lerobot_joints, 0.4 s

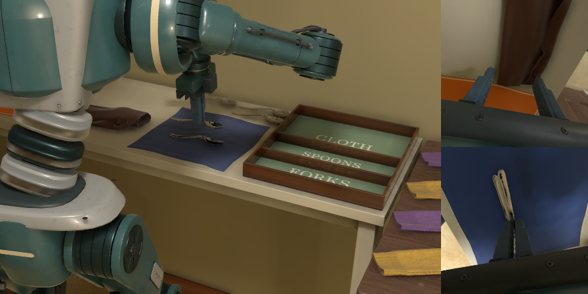R joints 58 51 -78 121 61 -88 -7, 378 -194 60, 9 -3 -100, 96 -26 9, 5. L joints 59 34 -69 94 66 -95 -48, 472 153 67, -1 0 -100, -98 21 1, 60. Torso joints 377. Base. Camera -992 -493 719, 87 16 -46, 18 -98 1
{"right_j1.pos": 57.9, "right_j2.pos": 50.9, "right_j3.pos": -78.2, "right_j4.pos": 120.6, "right_j5.pos": 60.8, "right_j6.pos": -88.5, "right_j7.pos": -7.0, "right_grip.pos": 4, "left_j1.pos": 59.4, "left_j2.pos": 33.7, "left_j3.pos": -68.8, "left_j4.pos": 93.6, "left_j5.pos": 65.6, "left_j6.pos": -94.5, "left_j7.pos": -47.8, "left_grip.pos": 54, "t1.pos": 376.5, "forward.pos": 0.0, "left.pos": 0.0, "turn_left.pos": 0.0}

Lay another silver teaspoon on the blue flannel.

{"right_j1.pos": 55.3, "right_j2.pos": 51.4, "right_j3.pos": -79.6, "right_j4.pos": 121.2, "right_j5.pos": 57.9, "right_j6.pos": -86.5, "right_j7.pos": -6.1, "right_grip.pos": 4, "left_j1.pos": 59.4, "left_j2.pos": 33.7, "left_j3.pos": -68.9, "left_j4.pos": 93.7, "left_j5.pos": 65.6, "left_j6.pos": -94.5, "left_j7.pos": -47.8, "left_grip.pos": 54, "t1.pos": 376.6, "forward.pos": 0.0, "left.pos": 0.0, "turn_left.pos": 0.0}
